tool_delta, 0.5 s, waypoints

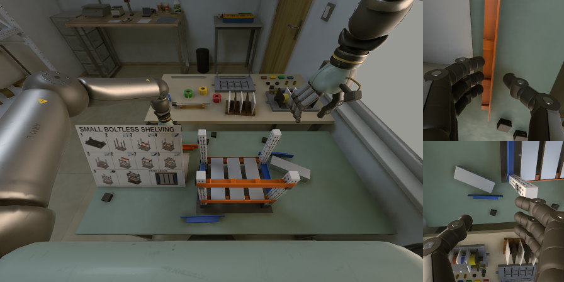R 302 296 341, 0 100 -1, -100 0 0, 59, tips 0 -40 145, 23 37 147, 0 37 146, -23 37 146. L -219 614 488, 0 100 -8, 3 8 100, 26, tips 0 23 145, 23 -21 146, 0 -21 146, -23 -21 146. Base. Head 0 52. Camera 1417, 0 79 62, 100 0 0

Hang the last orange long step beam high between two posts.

R500500500500500500501t500500500i500501500m500500500r500500500 L501499515500500500490t500495500i500505500m500506500r500505500 B500500500
